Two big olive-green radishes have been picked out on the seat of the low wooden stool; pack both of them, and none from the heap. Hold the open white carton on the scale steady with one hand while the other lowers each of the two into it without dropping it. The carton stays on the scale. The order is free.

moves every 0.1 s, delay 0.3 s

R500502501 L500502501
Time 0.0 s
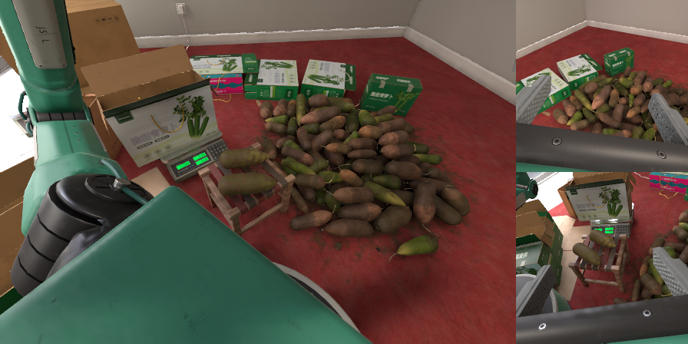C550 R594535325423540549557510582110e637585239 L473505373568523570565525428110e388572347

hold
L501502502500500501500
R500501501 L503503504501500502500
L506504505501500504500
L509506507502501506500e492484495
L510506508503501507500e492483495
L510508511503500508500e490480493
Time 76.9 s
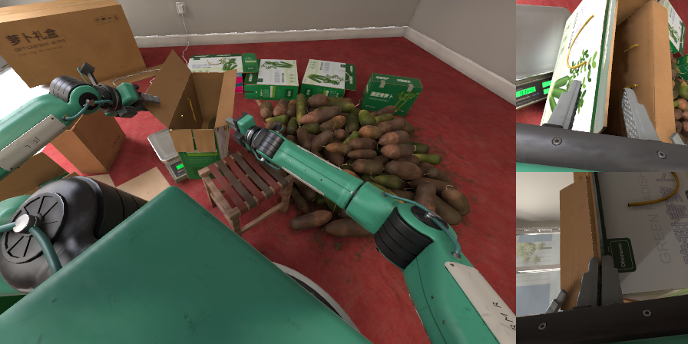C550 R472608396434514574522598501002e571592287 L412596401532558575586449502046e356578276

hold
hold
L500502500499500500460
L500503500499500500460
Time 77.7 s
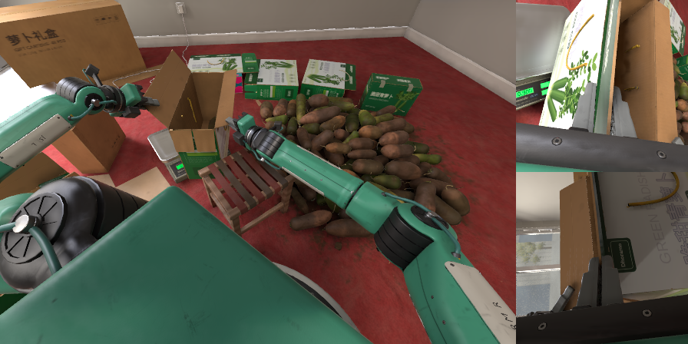C550 R472608396434514574522598501002e571592287 L413597402533558575586449502004e356577278

R501501501500500501540
R500501501500500501540
R500502501500500501540
hold
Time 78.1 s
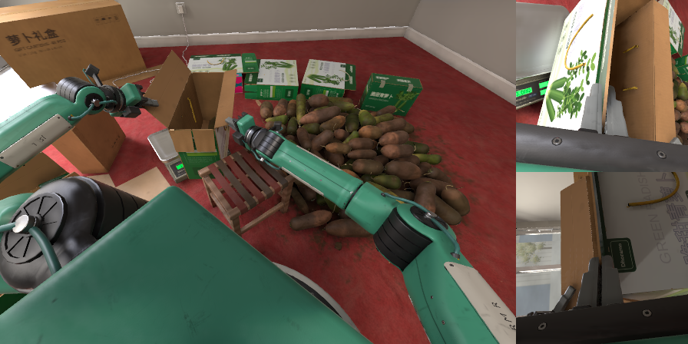C550 R472608396434514574522598501002e570593287 L413597403533558575585448502002e356578279

R500503500
hold
hold
R500502501
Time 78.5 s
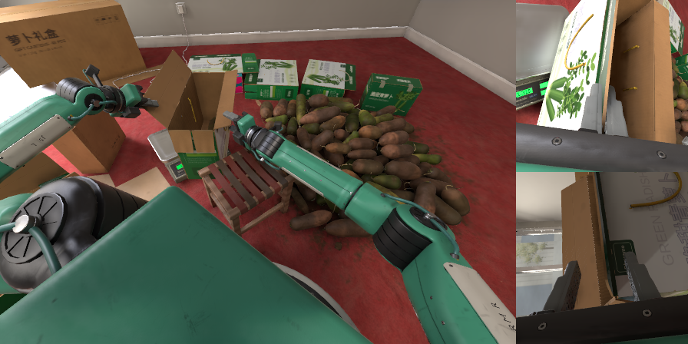C550 R472608396434513574521598501050e570593287 L413597402533557575586448501002e356578278

hold
hold
hold
hold
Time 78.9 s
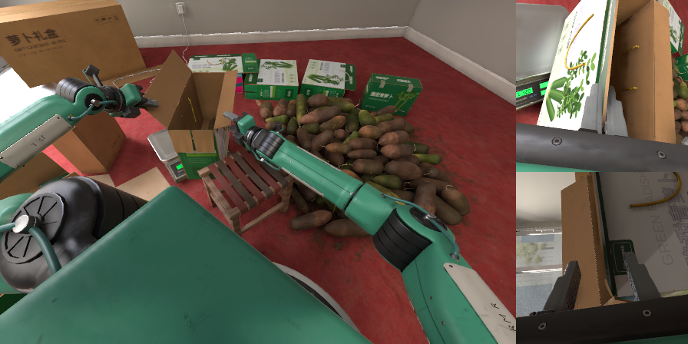C550 R472608396434513574521598501050e570593287 L413597402533558575586448501002e356578278

hold
R500503501
hold
hold
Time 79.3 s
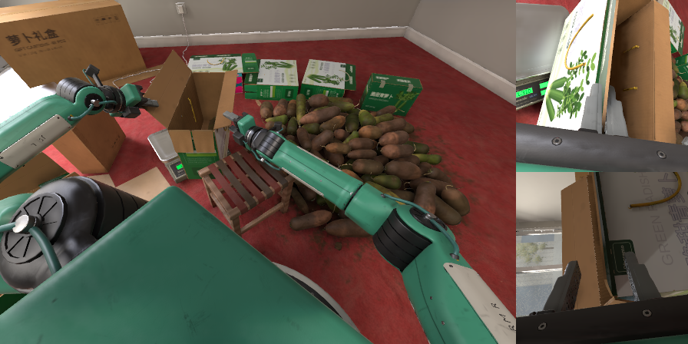C550 R472608396434513574521598501050e570593287 L413597402533558575586448501002e356578278

hold
R506500494 L496502504500500500500
R513499486 L493501507500501500500
R521498479 L490500510500502501500
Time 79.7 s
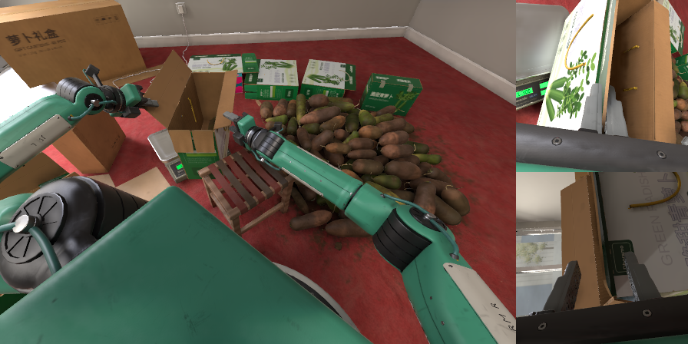C550 R472608396434513574521598501050e570593287 L413597402533558575586448501002e356578278

R525497474e533522479 L488500512500502501500
R530495470500499499500e537521475 L486501515501502500500
R533493468501499498500e541513475 L484501517501502500500e502504508
R536489469502498497500e545501477 L483501518501502500500e502505510
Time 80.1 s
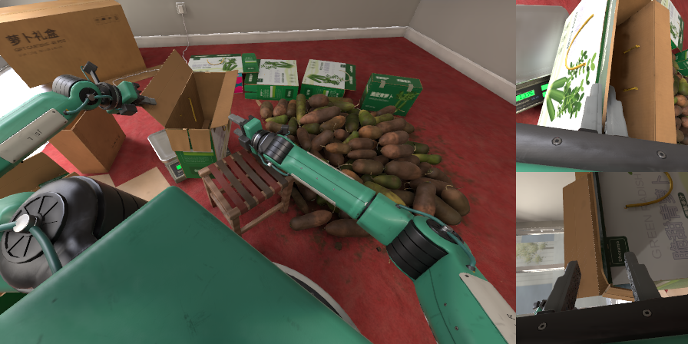C550 R479607389434514574521598501050e578598283 L410597405536558573586449498002e356577280

R537488470503497497500e547490479 L482501517501501500500e502503509
R538486472504497496500e548480481 L482501517501501500500e502502510
R538485474504497495500 L483500517501501500500e502501511
R538484475504496494500 L483501517501501500500e502502511
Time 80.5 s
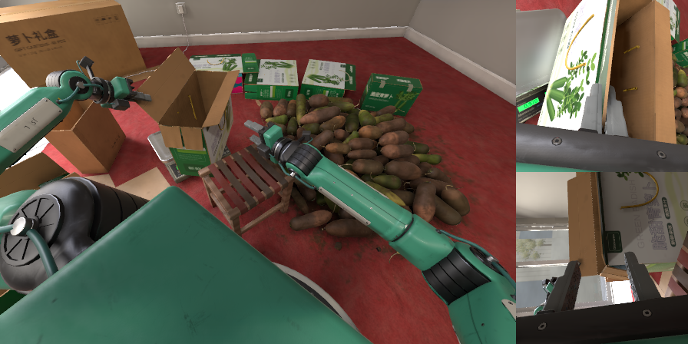C550 R493603376433514573524597503050e594604273 L404597411543558569585449491002e356578284

R538483475505496494500 L484501517501500500500e502501511
R538484475505496494500 L485501516501500500500
R538484475504496494500 L487501514501500500500
R539484475504496495500 L490501510501499500500
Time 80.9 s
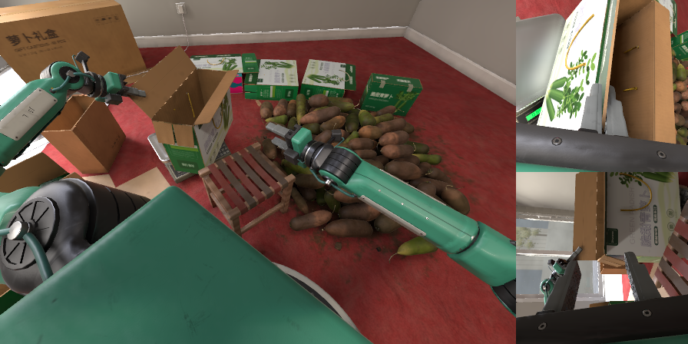C550 R510596364431515571531594510050e614594265 L397596418547558566584449485002e358579290

R538484475504496495500 L493501507501498500500
R533486478504496495500 L495501505
R528488482503497495500
R522492487502498497500
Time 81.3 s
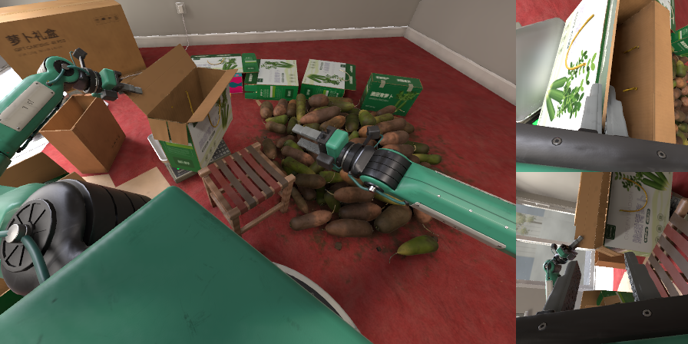C550 R526588353429516569538591518050e631577254 L393596422550558564584448481002e359579296

R516494491502498498500 L497501502501496500500
R508498496
hold
hold
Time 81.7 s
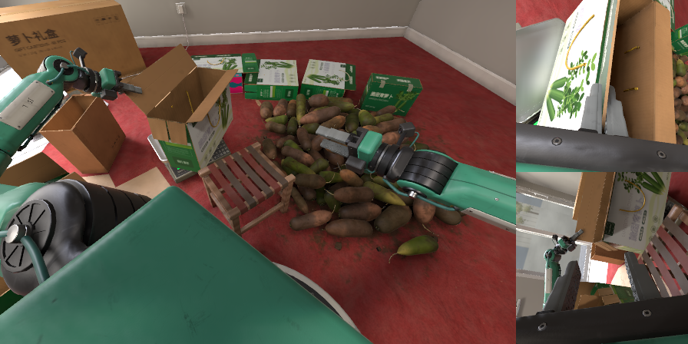C550 R538583346427517567542588524050e640558244 L392596423551558563583448481002e359579297

hold
L492501503501497500500
L486501503
L481500503502498500500
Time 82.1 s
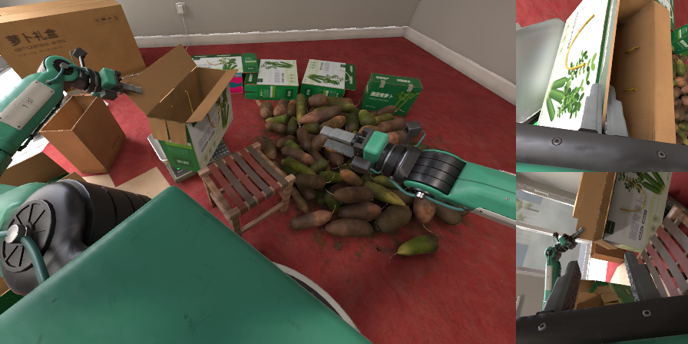C550 R539582345427517566542587525050e640554242 L392596423551558563583448481002e359579297

L478500503502500500500e501504500
L474498503502501499500e502506503
L472498503502501499500e502504505
L471499503502502499500e502502507
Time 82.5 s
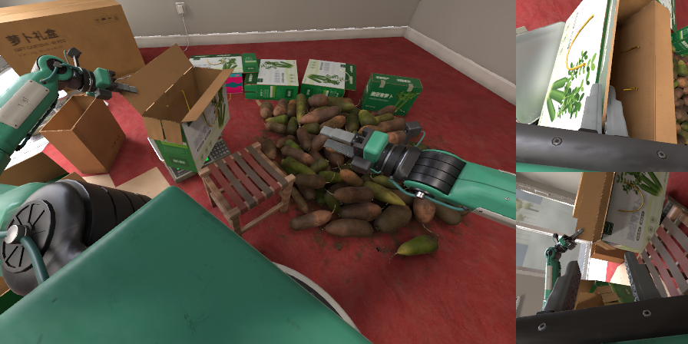C550 R539583345427517566542587525050e640554242 L387597423551558563584449480002e359579297

L471500504502503499500e503501510
L471500504502503499500
L472499504502503499500
L472500504502503499500
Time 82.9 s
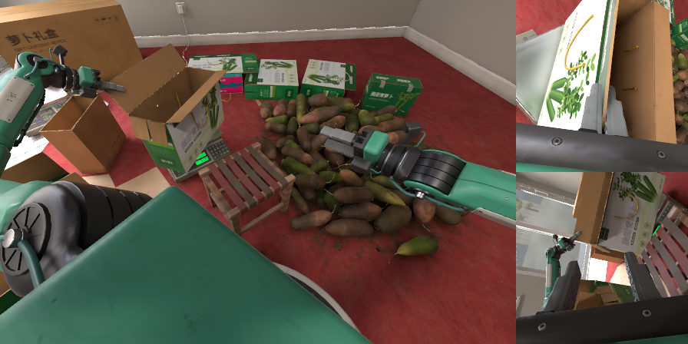C550 R539583345427517566542587525050e640554242 L375596424555558560582449474002e360580301

L472501504502503499500
L475501504502503499500
L480501503502503499500
L485502503501502499500
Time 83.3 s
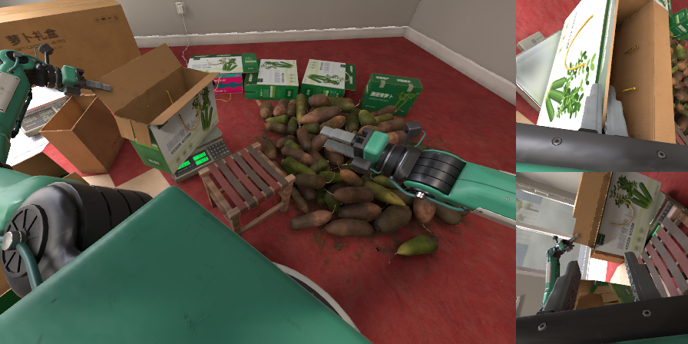C550 R539583345427517566542587525050e640554242 L363596425559558556580449468002e362577307

L489502502501501499500
hold
L497501501502500498500
hold
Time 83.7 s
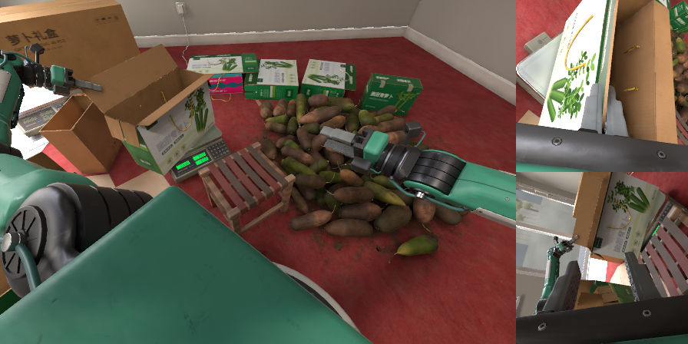C550 R539583345427517566542587525050e640554242 L355597426562558553578449464002e364573315

hold
hold
hold
L500501501502499499500
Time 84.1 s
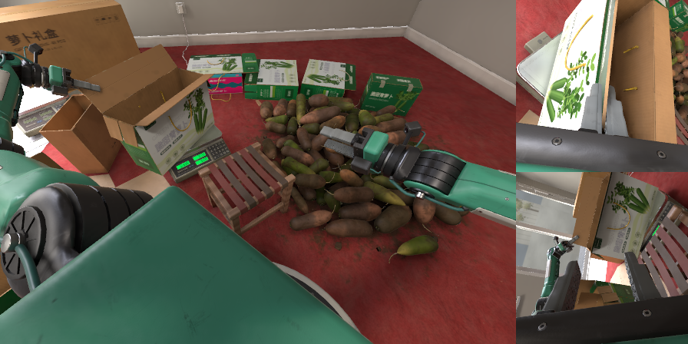C550 R539583345427517566542587525050e640554242 L354597426562558553578449464002e365572317

hold
L499501501
hold
L499503501
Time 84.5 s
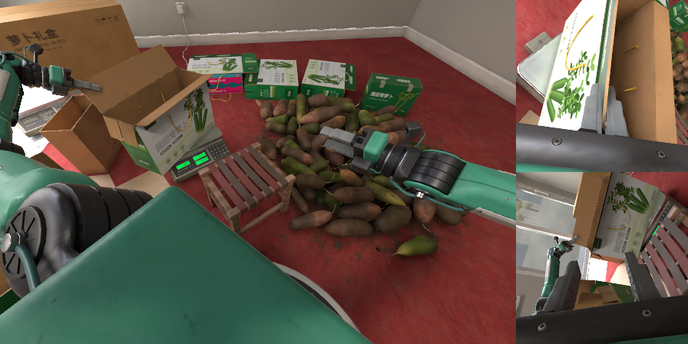C550 R539583345427517566542587525050e640554242 L354597426562558553578449464002e365572317

L499504501
hold
hold
L499501501501499499500
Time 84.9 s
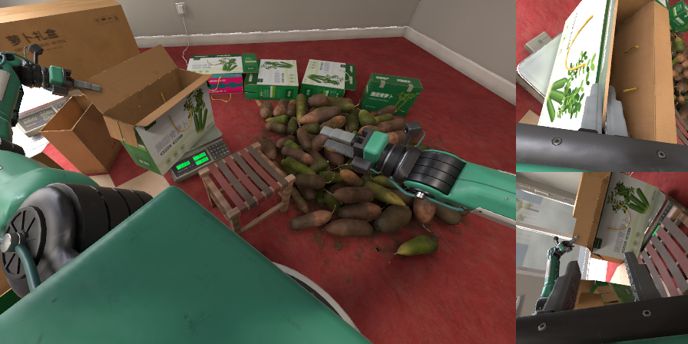C550 R539583345427517566542587525050e640554243 L354597426562558553578449464002e365572317

hold
hold
hold
hold
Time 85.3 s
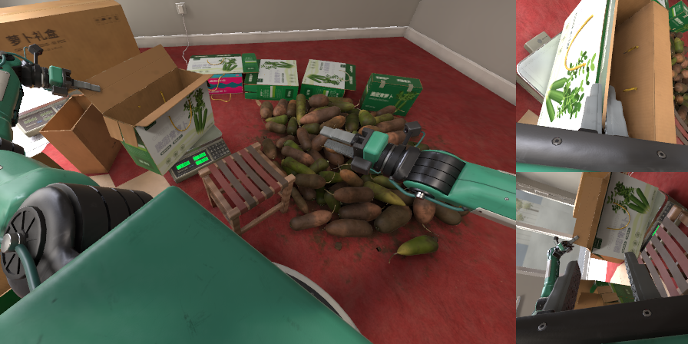C550 R539583345427517566542587525050e640554242 L354597426563557553578448464002e365572317

hold
hold
hold
hold
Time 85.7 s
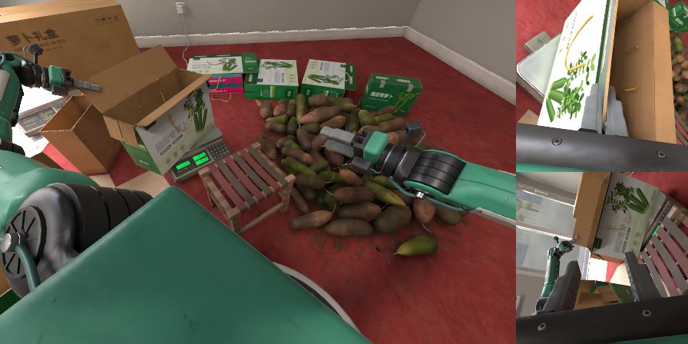C550 R539583345427517566542587525050e640554242 L354597426563557553578448464002e365572317

L500502501500500500540
L500502501500500500540
L500502501500500500540
L499503501500500500540
